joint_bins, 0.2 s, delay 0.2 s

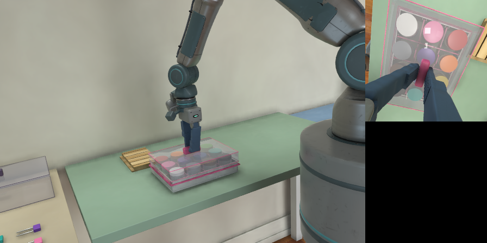R joints -23 42 109 0 28 118, 512 199 86, 1 0 -100, 100 -9 1, 17. Torso joints 207. Base. Camera -383 721 482, 84 -47 -28, -51 -85 -10

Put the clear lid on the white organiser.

128 129 128 128 127 128 0 128 128 128 128
